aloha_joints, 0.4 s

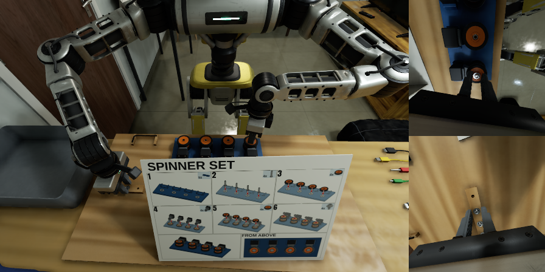R joints 77 54 -98 87 83 -71 -55, 472 -312 39, 0 0 -100, 100 0 0, 21. L joints 73 37 -94 127 -109 86 166, 301 98 82, 0 -1 -100, -97 25 0, 19. Torso joints 413. Base. Camera 701 -24 593, -62 -6 -78, -5 100 -4
[1.279, 0.651, -1.647, 2.222, -1.908, 1.507, 2.905, 0.17, 1.345, 0.938, -1.706, 1.514, 1.447, -1.247, -0.965, 0.19, 0.413, 0.000, 0.000, 0.000]

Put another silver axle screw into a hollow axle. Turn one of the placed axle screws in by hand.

[1.282, 0.651, -1.648, 2.222, -1.906, 1.506, 2.880, 0.05, 1.345, 0.938, -1.706, 1.514, 1.446, -1.247, -0.965, 0.00, 0.413, 0.000, 0.000, 0.000]
